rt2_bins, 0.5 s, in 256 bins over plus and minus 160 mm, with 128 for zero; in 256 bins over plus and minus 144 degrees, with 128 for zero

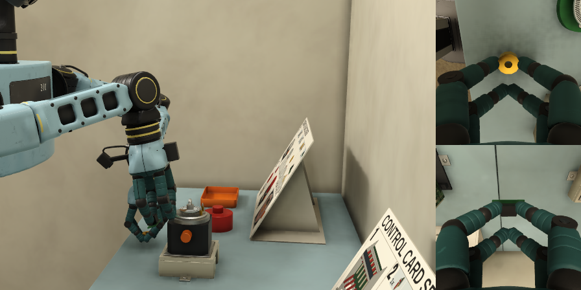R 464 -239 201, 20 0 -98, -4 100 -1, 12, tips 19 -13 130, 19 15 130, -19 5 130, -19 -5 130. L 342 106 31, -1 1 -100, 100 9 -1, 17, tips 19 17 130, 19 -17 131, -19 -6 127, -19 6 127. Base. Camera 693 -1187 513, -13 97 -19, 99 14 1

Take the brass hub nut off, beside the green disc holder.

0 128 128 128 128 128 128 255 128 128 128 128 128 128 128 128 128 128 128 128 128 128 122 128 128 128 249 128 129 129 128 126 130 128 127 129 128 129 129 128 128 128
